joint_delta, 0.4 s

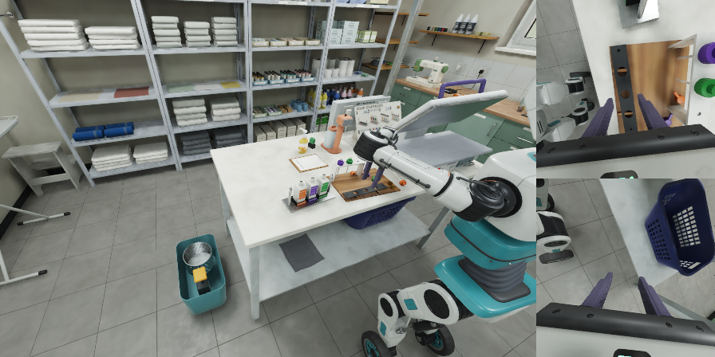R joints -43 19 23 130 -145 71 -72, 258 -360 728, 36 7 -93, 86 -41 30, 60. L joints 104 39 -111 98 -81 77 152, 477 190 931, 0 0 -100, 99 11 0, 57. Torso joints 376. Base. Camera -244 915 1610, 76 -21 -61, -25 -97 3

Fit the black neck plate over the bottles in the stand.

L469495488494475471504500 B500500500
